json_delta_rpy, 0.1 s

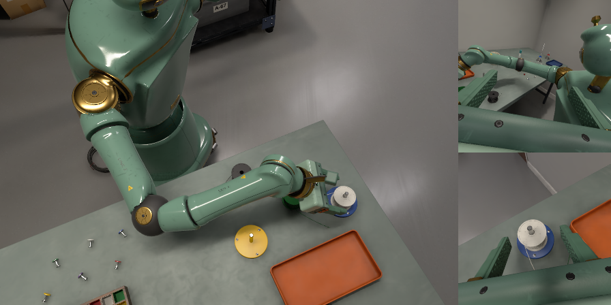R 757 -164 85, 66 37 -65, 50 -87 2, 76. L 404 131 354, -12 -99 -8, -99 11 5, 110. Camera 689 -535 908, -24 39 -89, 89 45 -4

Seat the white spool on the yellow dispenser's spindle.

{"right": {"position": {"x": 6.0, "y": 5.6, "z": -9.3}, "grip": 0.66}}
